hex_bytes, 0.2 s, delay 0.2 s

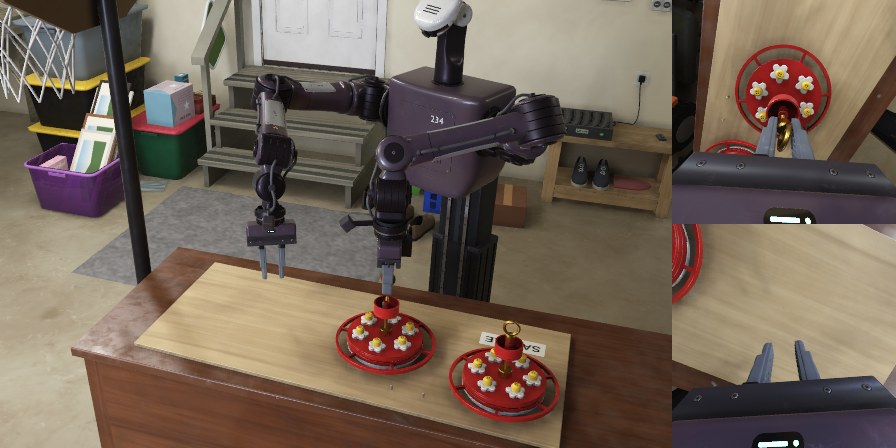R -136 849 1383, 3 98 -20, -99 0 -14, 28. L 114 785 1234, 0 100 0, 7 0 100, 17. Base. Camera 954, 0 46 89, 100 -1 0

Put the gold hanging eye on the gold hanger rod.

800800800800800800BFC8007FD819800800800FFF800800800
